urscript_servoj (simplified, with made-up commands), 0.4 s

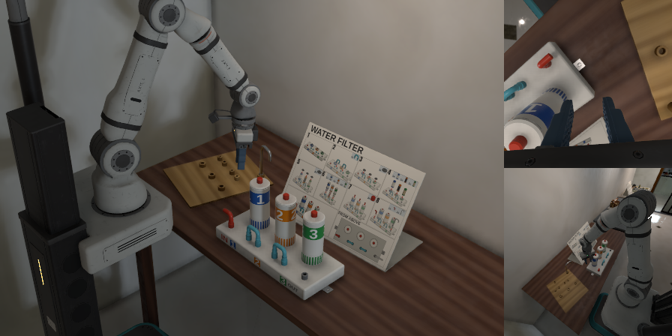R joints 13 18 129 -3 39 23, 421 -93 204, -11 -1 -99, 56 83 -7, 33. Torso joints 538. Base. Camera -796 -1515 1375, 56 63 -54, 75 -67 0
servoj([0.2323, 0.3216, 2.2444, -0.0518, 0.6781, 0.4039])
rq_move(178)
set_torso([0.538])
set_base([0.000, 0.000, 0.0000])

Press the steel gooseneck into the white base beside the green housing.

servoj([0.1700, 0.3745, 2.1504, -0.0106, 0.6906, 0.7283])
